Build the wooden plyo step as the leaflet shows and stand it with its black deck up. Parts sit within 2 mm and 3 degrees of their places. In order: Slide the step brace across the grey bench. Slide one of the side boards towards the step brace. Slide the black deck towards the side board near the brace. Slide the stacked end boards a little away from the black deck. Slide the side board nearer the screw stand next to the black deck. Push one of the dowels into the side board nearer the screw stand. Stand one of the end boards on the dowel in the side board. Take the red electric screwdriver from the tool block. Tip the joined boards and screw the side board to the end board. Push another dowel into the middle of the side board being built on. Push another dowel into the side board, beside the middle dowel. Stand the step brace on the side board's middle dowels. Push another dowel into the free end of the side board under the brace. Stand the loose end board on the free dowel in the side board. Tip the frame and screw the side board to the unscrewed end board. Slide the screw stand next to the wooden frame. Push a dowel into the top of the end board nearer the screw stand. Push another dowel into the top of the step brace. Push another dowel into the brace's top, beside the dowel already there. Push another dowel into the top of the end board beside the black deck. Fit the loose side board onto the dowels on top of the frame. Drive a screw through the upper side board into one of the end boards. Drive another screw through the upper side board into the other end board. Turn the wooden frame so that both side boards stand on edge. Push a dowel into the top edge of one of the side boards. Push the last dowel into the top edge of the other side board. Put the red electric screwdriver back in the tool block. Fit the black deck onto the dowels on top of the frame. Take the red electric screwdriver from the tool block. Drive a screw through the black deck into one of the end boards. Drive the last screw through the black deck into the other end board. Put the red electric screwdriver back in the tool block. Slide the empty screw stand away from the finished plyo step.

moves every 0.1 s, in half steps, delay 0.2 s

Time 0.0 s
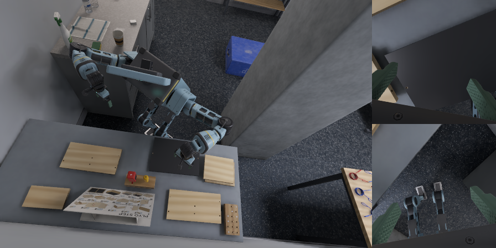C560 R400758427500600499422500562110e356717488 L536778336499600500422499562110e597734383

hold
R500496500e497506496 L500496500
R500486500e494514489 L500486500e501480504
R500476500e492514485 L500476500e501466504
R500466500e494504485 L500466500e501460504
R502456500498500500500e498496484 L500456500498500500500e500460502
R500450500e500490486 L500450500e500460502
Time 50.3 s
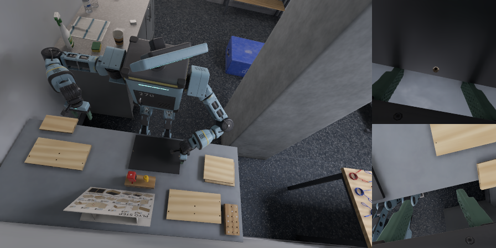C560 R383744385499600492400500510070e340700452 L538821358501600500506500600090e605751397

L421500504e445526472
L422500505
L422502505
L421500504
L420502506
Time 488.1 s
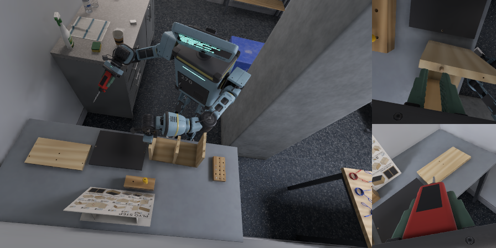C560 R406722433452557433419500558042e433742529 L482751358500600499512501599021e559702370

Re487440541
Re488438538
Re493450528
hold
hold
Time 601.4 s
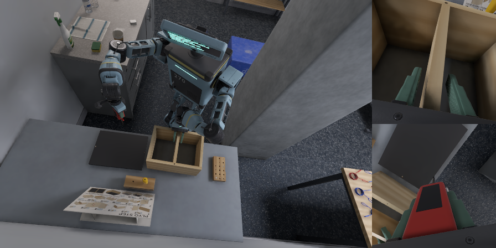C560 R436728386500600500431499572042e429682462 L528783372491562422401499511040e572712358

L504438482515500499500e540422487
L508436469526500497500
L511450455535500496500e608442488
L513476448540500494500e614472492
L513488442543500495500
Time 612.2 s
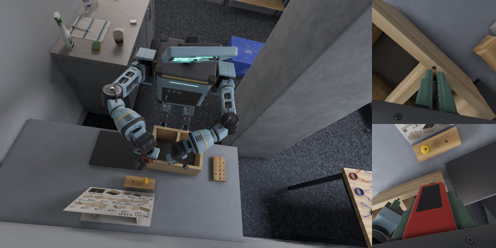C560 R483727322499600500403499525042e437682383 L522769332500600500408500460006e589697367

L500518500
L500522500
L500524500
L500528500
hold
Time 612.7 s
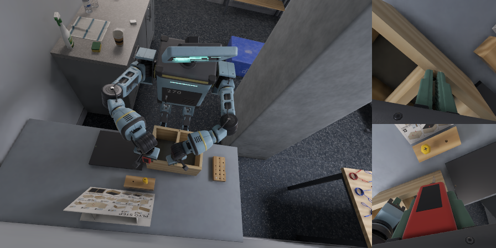C560 R483727322499600500403499525042e437682383 L522774332500600500408500460006e589700367

L500516500
hold
hold
L500506500500502500514
L500500500
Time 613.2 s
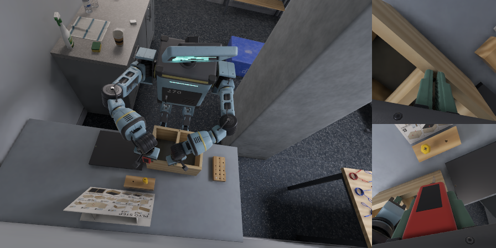C560 R483728322499600500403499525042e437682382 L522775332500600500408500460006e589700366

hold
L502492500
L502488502
L500482500
L502476500
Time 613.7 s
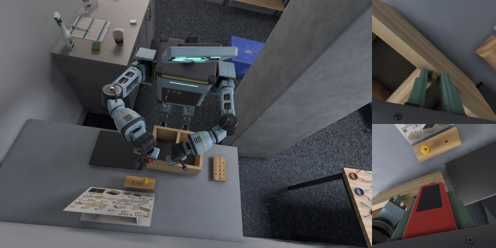C560 R483727322499600500403500525042e437682383 L522774333500600500408500461020e589700366

L506476501
L513482507
L518492510
L515500505
L505508503
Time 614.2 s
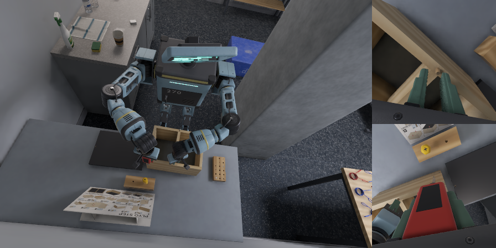C560 R483727322499600500403500525042e437682383 L525769333500600500408500461020e593696367

L502516500
L500524500
L500528500
L502528500
L502538502
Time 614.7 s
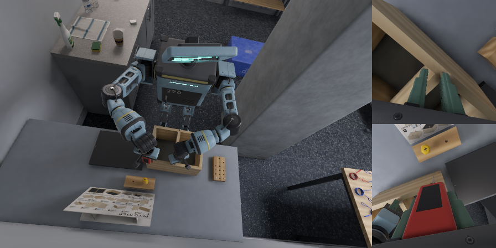C560 R483727322499600500403499525042e437682383 L526773334500600500408500461020e593698367

L502544502
L502540502
hold
L502528500
L502514502
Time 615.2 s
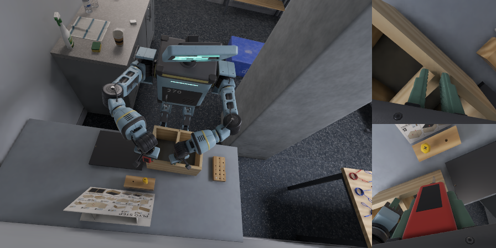C560 R484728323499600500403499525042e437683382 L526774334498600499408498461020e594699367

L502490502
L502468502e496472501
L500452500e497466504
L500458502
L500478502
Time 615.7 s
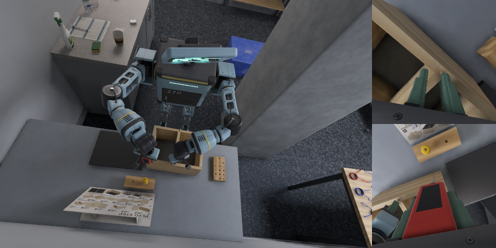C560 R483727322499600500403500525042e437682382 L526768334500600500408500461020e594695367

L500494500
hold
hold
L525498497
L553496492
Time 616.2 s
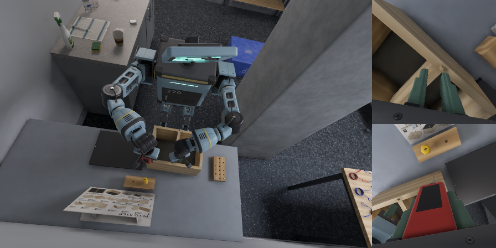C560 R483727322499600500403499525042e437682383 L526765334500600500408500461020e594693367

L578498489500498500500
L595500487
L605506485
L607514487
L605522487e573506523
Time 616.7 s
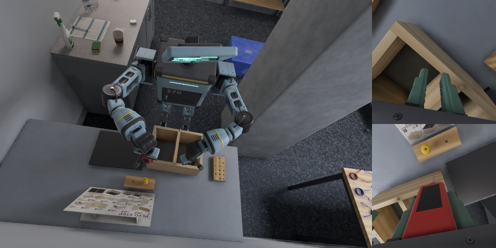C560 R483727322499600500403500525042e437682383 L547765330500600500408500460020e612693370

L603526486e567508524
L601530486e560514525
L601536486e556518526
L599536485
L600542488
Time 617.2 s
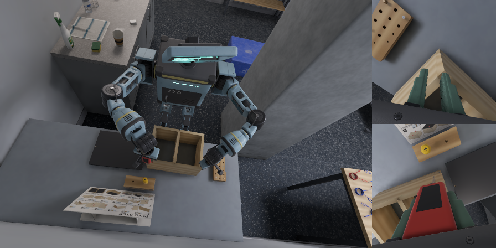C560 R483727322499600500403500525042e437682383 L576772326500600500408500460020e631696377

L597546487
L595548487
L593554486
L586558487500500498500
L578566489
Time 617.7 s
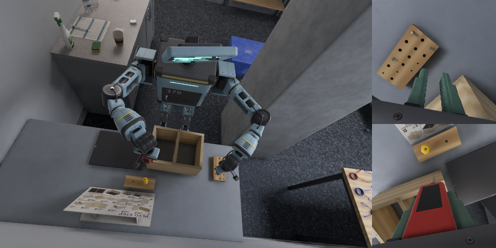C560 R483727322499600500403500525042e437682383 L602785322500600500408500460020e642703384

L563568490
L540562494
L515548497e489520494
L504526499
L500508500
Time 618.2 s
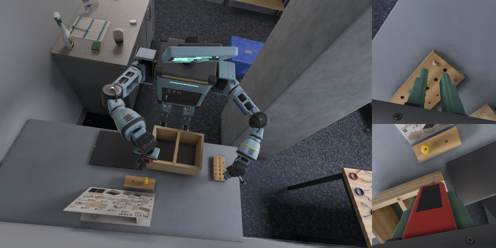C560 R483727322499600500403499525042e437682383 L616802320500600500408500460020e642712384

hold
hold
L500516500
L498530498
L498536498
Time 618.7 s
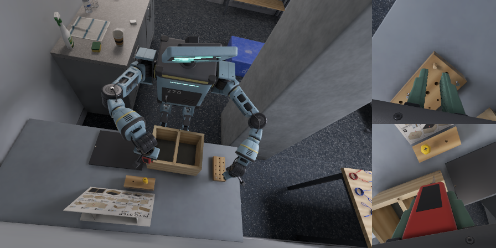C560 R483727322499600500403499525042e437682383 L617804320500600500408500460020e641713384

L498532498
L500528500500502500500
L500522500
L502512500
L500504500
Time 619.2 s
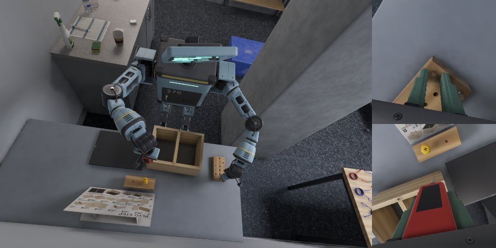C560 R483727322499600500403499525042e437682383 L616812319500600500408500461020e638718382

hold
hold
L500500502500500500480
hold
hold
hold
